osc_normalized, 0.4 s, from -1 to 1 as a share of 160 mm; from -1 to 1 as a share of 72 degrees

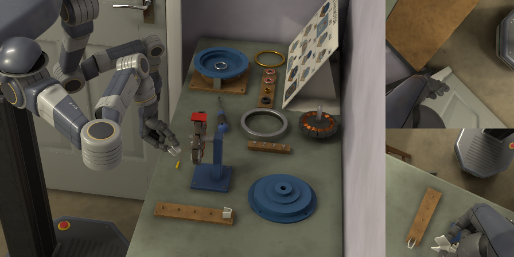R 432 -138 983, 82 -24 -51, -51 9 -86, 6, tips 15 31 125, 16 60 126, 7 44 67, -10 41 60, -21 40 54. L 188 423 743, -71 19 -68, -69 1 73, 96, tips 15 12 123, 21 -106 124, 4 -106 125, -12 -107 122, -28 -104 102. Base. Camera 719 -1451 2082, -14 78 -61, 99 17 0

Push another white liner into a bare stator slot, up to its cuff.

[-0.015, 0.182, 0.028, -0.302, -0.120, 0.303, 1.00, 0.000, 0.000, 0.000, 0.000, 0.000, 0.000, 0.000, 0.000, 0.000, 0.000, 0.000, 0.000, 0.000, 0.000, 0.000, -0.001, 0.002, -0.001, 0.000, 0.000, 0.000, -1.00, 0.000, 0.000, 0.000, 0.000, 0.000, 0.000, 0.000, 0.000, 0.000, 0.000, 0.000, 0.000, 0.000, 0.000, 0.000, 0.000, 0.000, 0.000]
